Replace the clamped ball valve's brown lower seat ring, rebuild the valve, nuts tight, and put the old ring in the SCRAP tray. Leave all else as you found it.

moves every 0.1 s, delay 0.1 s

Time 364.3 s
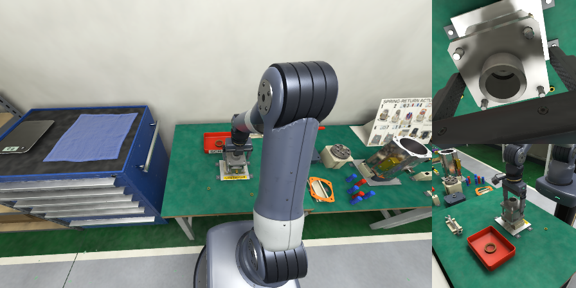C550 R525660361499600500600501506104e533536307 E497550

R500498500
R500489500
R499478498
R494470493
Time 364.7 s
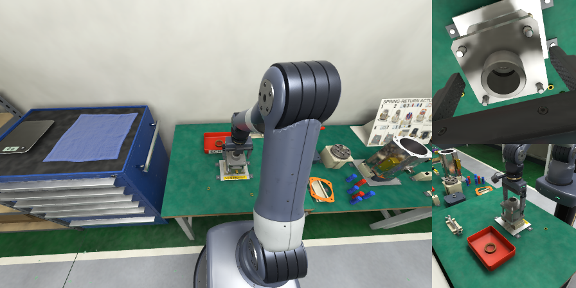C550 R525657361500600500600500506104e534536306 E497550

R486470487500500500460
R474481478500500500460
R464494470500500500460
R461504468500500500460
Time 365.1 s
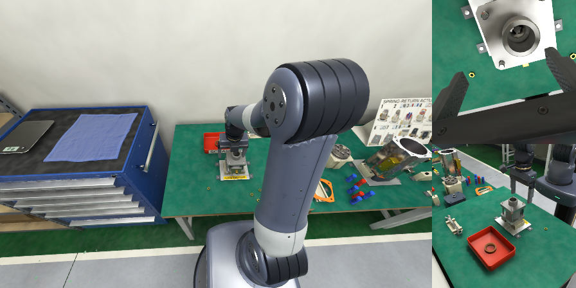C551 R513649353500600500600500505090e528533294 E497550

R462509468500500500460
R464518470500500501460
R468528474500500501460
R475538479499500501466
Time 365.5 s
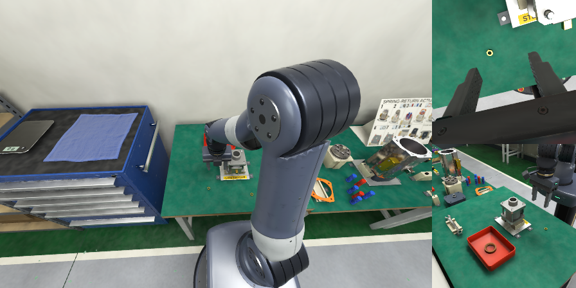C550 R497655340500600500600500505054e523532289 E497550

R482544485
R488547490
R493546494
R497536497
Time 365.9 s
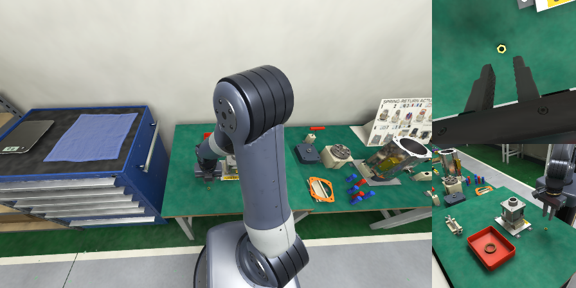C550 R490675334500600499600500505025e512538300 E497550

R499524499
R501512499
hold
R501499500
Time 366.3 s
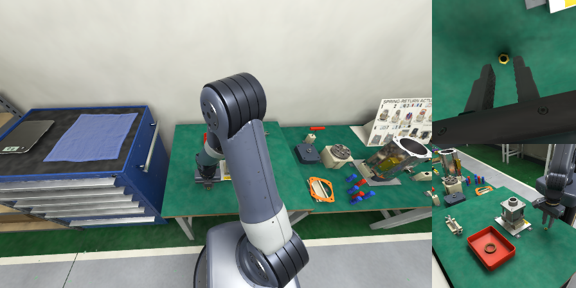C550 R493682334500600499600500506025e510543309 E497550

hold
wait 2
R501507500501499500500
R501515501
R501516500
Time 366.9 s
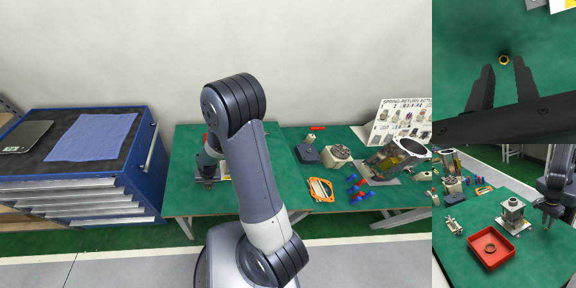C550 R489685333500600500600500505025e505546309 E497550

R500512500
R500506500
R501502499
hold
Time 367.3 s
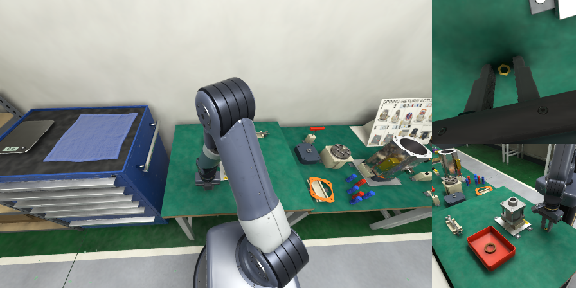C550 R493688335500600500600500506025e506548314 E497550

hold
R501499500500500500485
hold
hold
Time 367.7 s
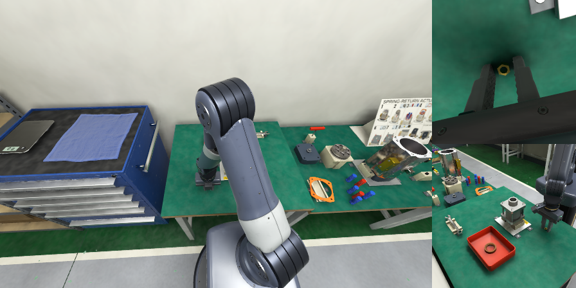C550 R493688334500600500600500506020e506548314 E497550

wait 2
R501500499500500500497
R501500499500500500497
R501500499500500500497
R501500499500500500497
R501498499500499500497
R501489499500494500497
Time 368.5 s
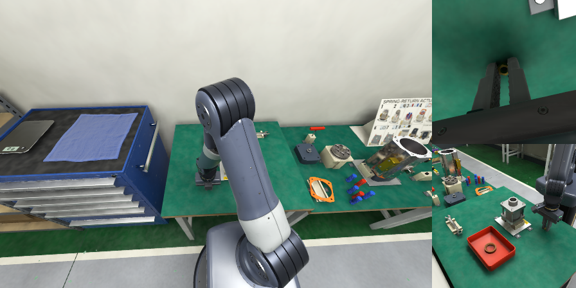C550 R493688334500600500600500507013e506548314 E497550

R501477500500487500497
R502464502500472500497
R504455505500457500497
R506454508500448500497
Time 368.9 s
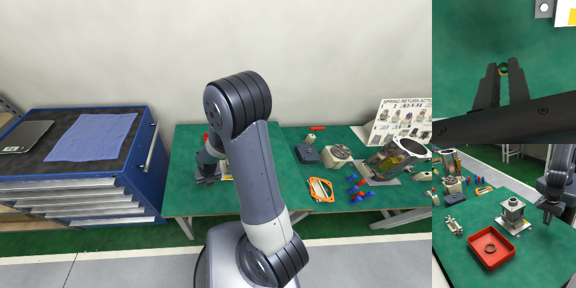C550 R493677335500600500593500537013e511542307 E497550

R509457511500444499497
R511463514500444499497
R513468517500445499497
R515473521500444499497
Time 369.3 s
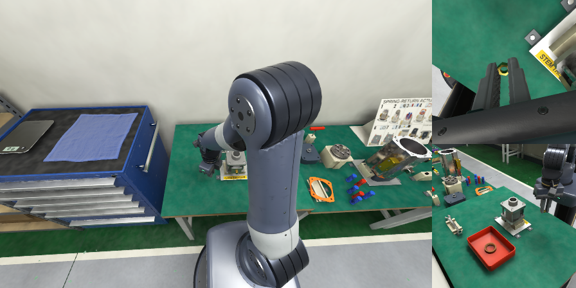C550 R493661340500600500536500593013e517535295 E497550

R517477523500444500497
R519481526500443500497
R520486528500444499497
R522490531500443499497
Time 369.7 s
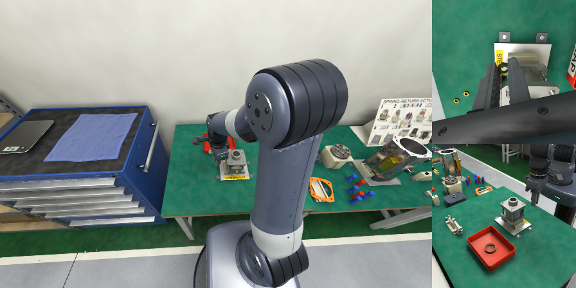C550 R501651350499600500454500589013e523533293 E497550

R523494532500444500497
R523498533501444500497
R522502531501447500497
R515510520501465499497
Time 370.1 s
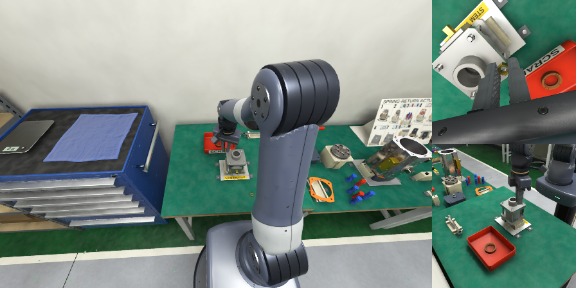C550 R514648366499600500403499525013e529534301 E497550

R506516508500484499497
R501512501500495500497
R501504500501499500497
R501500499501500500497
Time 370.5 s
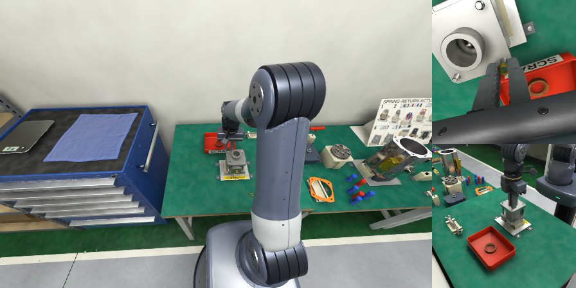C550 R516653370500600500400500501013e530537308 E497550

R500499498500500500497
R500499499500500500497
R500499499500500500497
R500500499500500500497
R500500499500500500497
R500500499500500500497
R500500499500500500497
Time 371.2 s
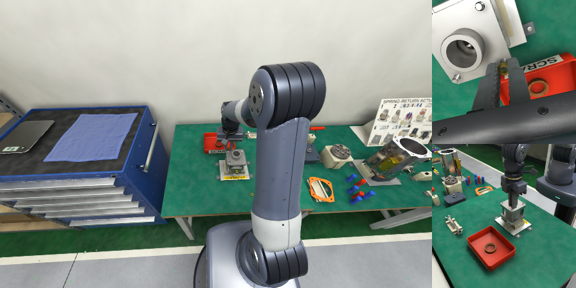C550 R516653370500600500400500501013e530537308 E497550

R501500499500500500497
R501499499500500500497
R501499500500500500497
R500500500500500500497
R501503499500500501497
R501504499500500501497
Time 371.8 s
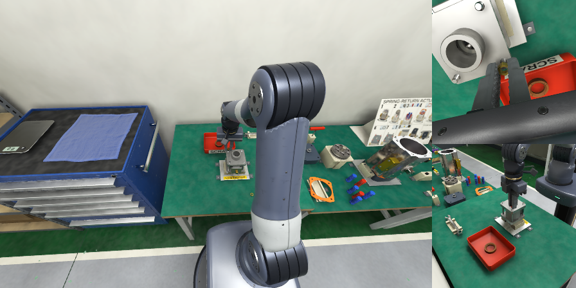C550 R516653370500600500400500501013e530537308 E497550

R501505500500501500506
R500505500
R500504499
R500503499
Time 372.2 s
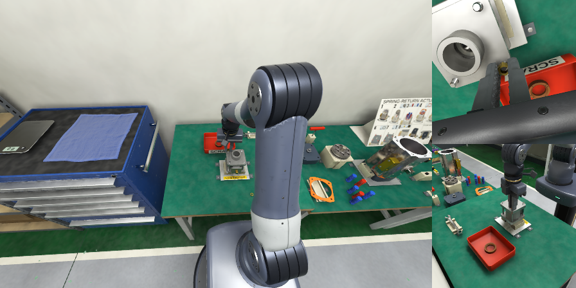C550 R516655370500600500400500502012e529538309 E497550

hold
hold
R500501499501513500500
R500501499501529501500
